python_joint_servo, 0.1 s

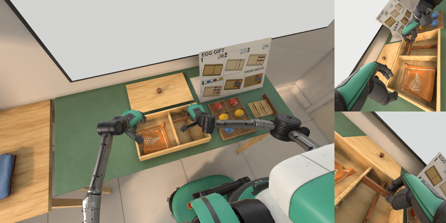R joints 60 13 -77 97 12 -87 74, 506 64 70, 12 -4 -99, 99 2 12, 0, tips 15 40 123, 23 54 125, 6 53 124, -10 43 56, -22 41 51. L joints 56 83 -50 105 102 -57 -28, 481 338 172, 0 0 -100, -72 70 1, 42, tips 15 -18 124, 24 -75 125, 7 -75 125, -10 -40 66, -21 -39 60. Torso joints 255. Base. Camera 157 303 909, 44 -14 -89, -28 -96 1
right.servo_j([1.055, 0.232, -1.339, 1.690, 0.215, -1.521, 1.290])
right.gripper.move(0.000)
right.move_thumb(0.015, 0.040, 0.123)
right.move_index(0.023, 0.054, 0.125)
right.move_middle(0.006, 0.053, 0.124)
right.move_ring(-0.010, 0.043, 0.056)
right.move_little(-0.022, 0.041, 0.051)
left.servo_j([0.971, 1.446, -0.880, 1.834, 1.774, -0.993, -0.497])
left.gripper.move(0.042)
left.move_thumb(0.015, -0.018, 0.124)
left.move_index(0.024, -0.075, 0.125)
left.move_middle(0.007, -0.075, 0.125)
left.move_ring(-0.010, -0.040, 0.066)
left.move_little(-0.021, -0.039, 0.060)
torso.move(0.255)
base.move(0.000, 0.000, 0.000)

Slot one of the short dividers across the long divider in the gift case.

right.servo_j([1.052, 0.236, -1.334, 1.690, 0.220, -1.513, 1.290])
right.move_thumb(0.021, 0.075, 0.103)
right.move_index(0.019, 0.033, 0.115)
right.move_middle(0.004, 0.036, 0.114)
right.move_ring(-0.010, 0.042, 0.056)
right.move_little(-0.021, 0.041, 0.051)
